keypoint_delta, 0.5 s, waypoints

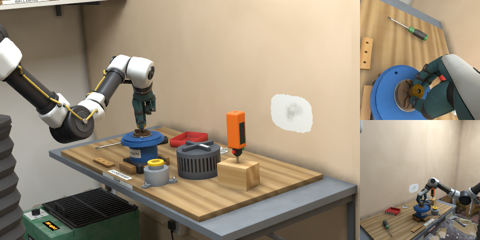R -163 469 1945, 1 100 -1, -9 1 100, 16, tips 15 31 123, 23 62 126, 5 61 124, -10 40 60, -21 40 54. Base. Camera 640, -2 23 97, 100 7 0

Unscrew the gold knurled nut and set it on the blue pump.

R501499500512500525484500477t503523491i498485495m500489495r500501496l500501498 B500500500
